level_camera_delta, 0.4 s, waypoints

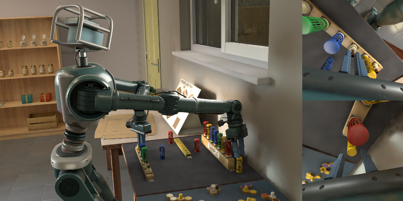R 359 583 1387, 12 99 -11, 64 1 77, 41. L -76 598 1573, 0 100 0, -64 0 77, 10. Base. Camera 670, -1 23 97, 100 5 0

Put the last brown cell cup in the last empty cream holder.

R500504500500500499500 L500503500500500500498 B500500500
